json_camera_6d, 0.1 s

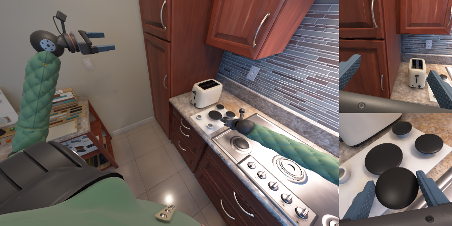R 414 49 812, 3 -14 99, 100 2 -2, 67. L -295 -338 530, 76 -40 51, 61 70 -36, 110. Base. Head 26 44. Camera 702, 0 -72 -69
{"right": {"position": [0.414, 0.049, 0.812], "rotation": [0.019, -0.990, -0.137, 0.999, 0.022, -0.024], "gripper": 0.067}, "left": {"position": [-0.295, -0.338, 0.530], "rotation": [0.218, -0.589, -0.778, 0.611, 0.704, -0.362], "gripper": 0.110}, "base": [0.000, 0.000, 0.000], "head": [0.451, 0.760]}

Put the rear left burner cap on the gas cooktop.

{"right": {"position": [0.469, 0.050, 0.805], "rotation": [0.063, -0.988, -0.139, 0.994, 0.074, -0.077], "gripper": 0.057}, "left": {"position": [-0.296, -0.338, 0.530], "rotation": [0.218, -0.589, -0.779, 0.611, 0.704, -0.361], "gripper": 0.110}, "base": [0.000, 0.000, 0.000], "head": [0.451, 0.760]}
